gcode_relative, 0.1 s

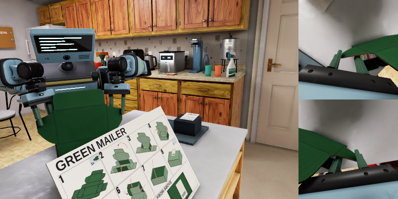R 624 -120 189, 20 14 -97, 56 -83 0, 40. L 628 173 190, 22 -13 -97, -50 -87 1, 40. Base. Camera 1512 -38 469, -89 37 -25, 40 92 -3

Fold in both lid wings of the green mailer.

G4 P0
